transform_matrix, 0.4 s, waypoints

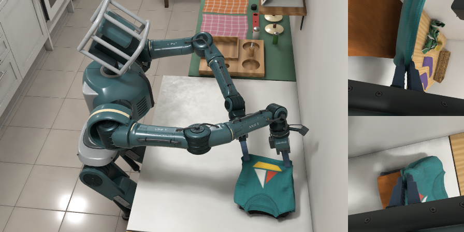R 679 -208 946, 27 -31 -91, -10 -95 30, 7. L 531 -188 944, 23 -76 -61, -8 -64 77, 6. Base. Camera 398 -1210 2177, -9 70 -70, 100 8 -5
right matrix: 0.956 -0.102 0.273 0.679 -0.012 -0.949 -0.314 -0.208 0.292 0.297 -0.909 0.946; gripper: 0.007
left matrix: 0.971 -0.076 0.229 0.531 0.130 -0.635 -0.761 -0.188 0.203 0.769 -0.607 0.944; gripper: 0.006
base: 0.000 0.000 0.000

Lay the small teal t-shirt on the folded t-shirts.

right matrix: 0.955 -0.099 0.278 0.682 0.009 -0.932 -0.362 -0.186 0.295 0.349 -0.890 0.915; gripper: 0.005
left matrix: 0.971 -0.073 0.228 0.534 0.131 -0.635 -0.761 -0.165 0.201 0.769 -0.607 0.912; gripper: 0.004
